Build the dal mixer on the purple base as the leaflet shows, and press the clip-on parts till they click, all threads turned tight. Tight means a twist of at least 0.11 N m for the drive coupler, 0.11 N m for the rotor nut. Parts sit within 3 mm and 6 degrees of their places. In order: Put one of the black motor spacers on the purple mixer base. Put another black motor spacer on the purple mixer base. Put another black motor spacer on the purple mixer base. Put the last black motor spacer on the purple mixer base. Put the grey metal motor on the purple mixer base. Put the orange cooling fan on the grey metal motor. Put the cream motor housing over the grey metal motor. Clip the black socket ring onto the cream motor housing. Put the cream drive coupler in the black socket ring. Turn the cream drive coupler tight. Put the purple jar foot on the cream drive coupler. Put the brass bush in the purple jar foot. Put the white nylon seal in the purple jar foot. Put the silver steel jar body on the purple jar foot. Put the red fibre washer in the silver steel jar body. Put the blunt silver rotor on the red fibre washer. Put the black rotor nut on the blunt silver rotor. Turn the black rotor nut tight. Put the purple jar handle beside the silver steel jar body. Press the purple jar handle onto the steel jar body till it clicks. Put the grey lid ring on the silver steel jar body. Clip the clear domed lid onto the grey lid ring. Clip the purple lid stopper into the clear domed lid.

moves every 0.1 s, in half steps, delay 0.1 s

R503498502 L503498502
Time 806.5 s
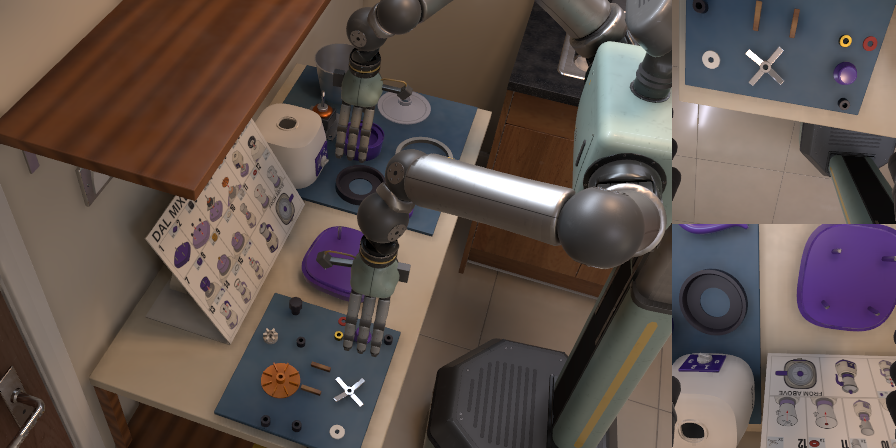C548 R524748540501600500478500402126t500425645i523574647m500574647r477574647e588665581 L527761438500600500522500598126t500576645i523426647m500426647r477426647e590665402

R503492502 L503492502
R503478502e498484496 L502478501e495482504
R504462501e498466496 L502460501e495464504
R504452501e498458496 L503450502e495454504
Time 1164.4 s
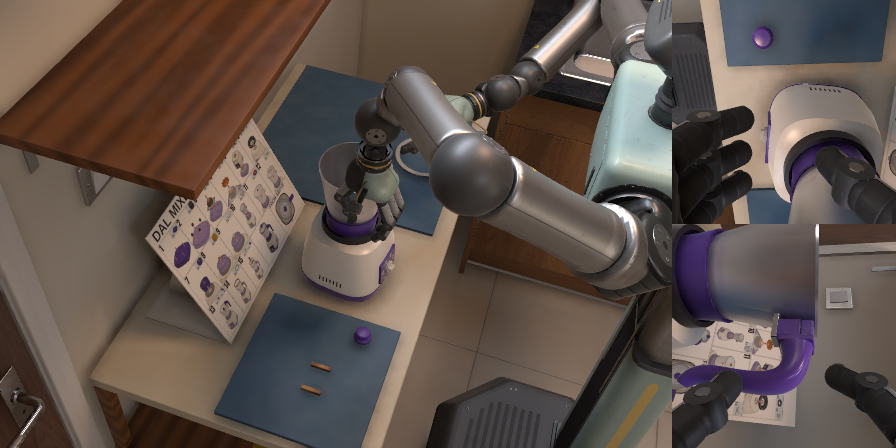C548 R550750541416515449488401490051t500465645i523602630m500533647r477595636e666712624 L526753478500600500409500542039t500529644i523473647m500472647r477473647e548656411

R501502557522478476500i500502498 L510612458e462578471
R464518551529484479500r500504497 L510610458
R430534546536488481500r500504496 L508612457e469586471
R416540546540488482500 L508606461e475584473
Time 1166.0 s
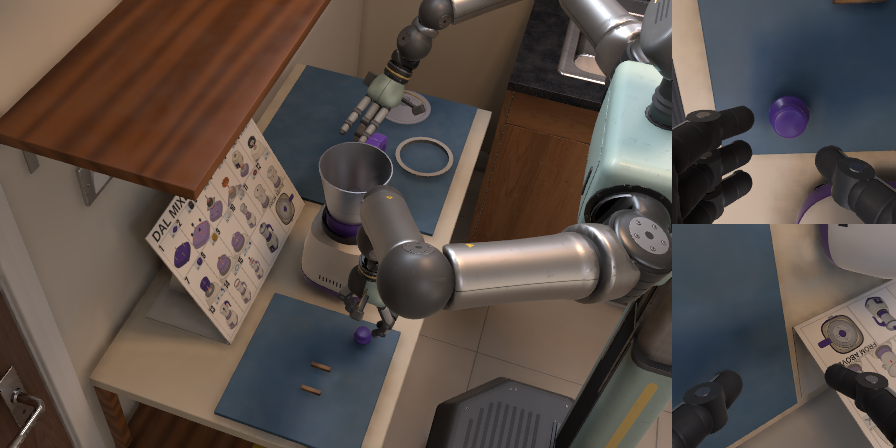C548 R531773573460585466468452418051t500465645i523601631m500533647r477602629e631694620 L530800461500600500409500542039t500529644i523473647m500472647r477473647e537690399

R570472513524484480500
R573536515525482476500
R577584516525482476500
R578606514523482477500e478516497
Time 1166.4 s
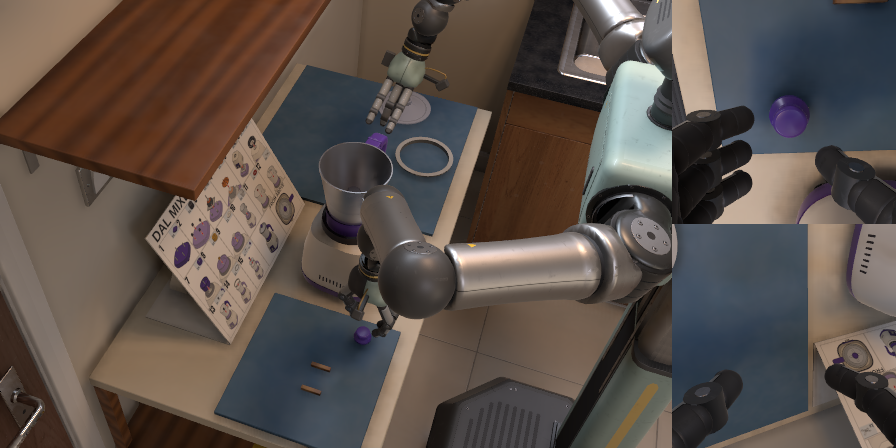C548 R546772577476595479472472408051t500465645i523601631m500533647r477602629e631691620 L530800462500600500409500542039t500529644i523473647m500472647r477473647e537690399

R577606516523482477500e472516495
R574600513523482477500e466520493
R568592511521484481500e465522490
R552570510518488486500e471520492
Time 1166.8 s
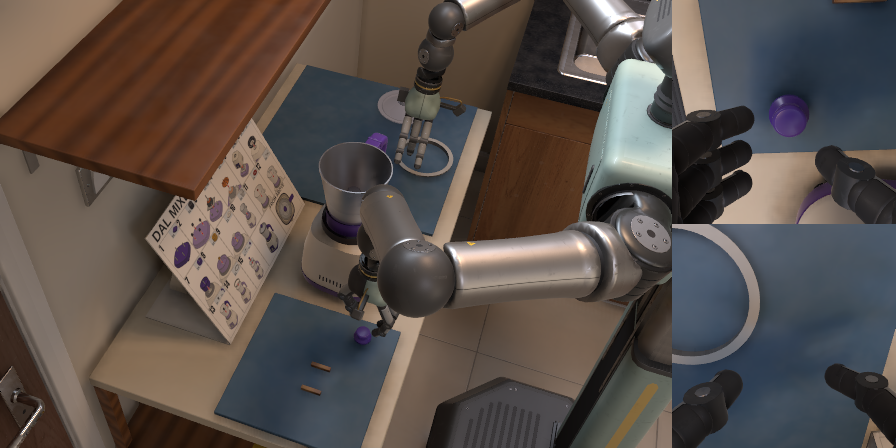C548 R563795581494600493482492402051t500465645i523601631m500533647r477602629e625695619 L530800462500600500409500542039t500529644i523473647m500472647r477473647e536690399

R531542505510492493500e480512493
R514516500503496495500e488506496
hold
R501498498500500500500
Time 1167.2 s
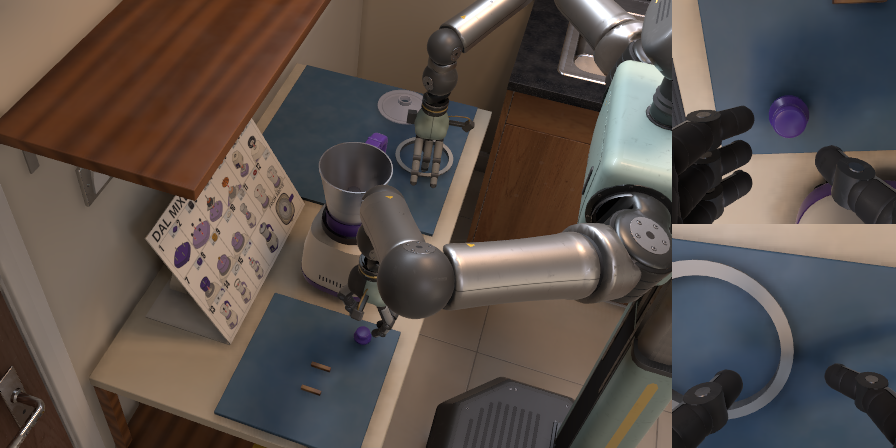C548 R568804582500600500487500401051t500465645i523601631m500533647r477602629e623697618 L530800462500600500409500542039t500529644i523473647m500472647r477473647e537690399

hold
hold
hold
L502500501
R502498501
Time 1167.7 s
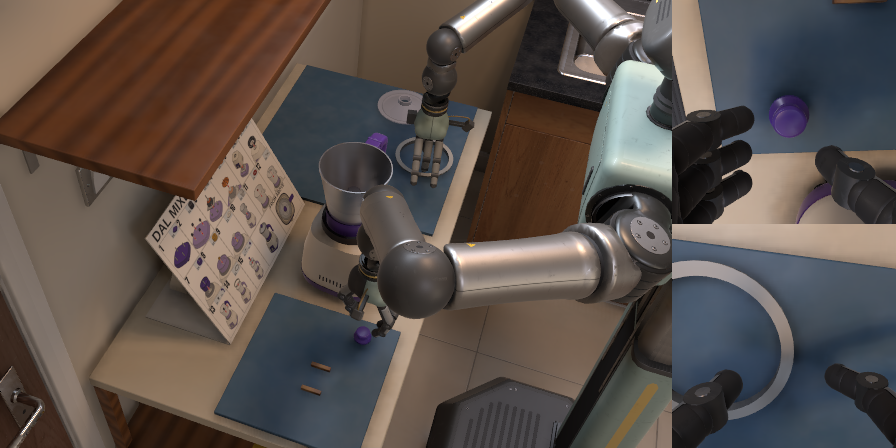C548 R568804582500600500487500401051t500465645i523601631m500533647r477602629e623697618 L530800462500600500409500542039t500529644i523473647m500472647r477473647e536690399

hold
L503498500
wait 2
Lt500503502i500494501m500497501r500494501
Lt500515504i500480503m500485503r500480503
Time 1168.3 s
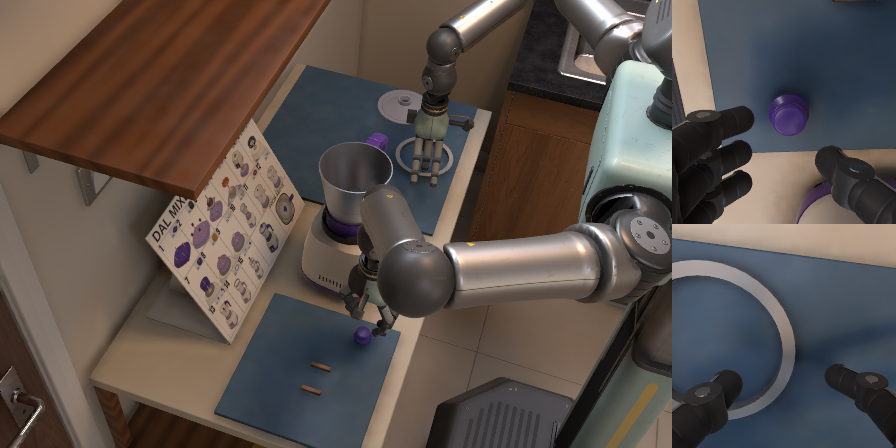C548 R568804582500600500487500401051t500465645i523601631m500533647r477602629e623697618 L530800462500600500409500542040t500529645i523472647m500472647r477472647e536690399

Lt500529505i500452498m500469503r500452498
Lt500539500i500441488m500461499r500441488
Lt500535496i500452485m500468496r500452485
Lt500523495i500475488m500482496r500475488
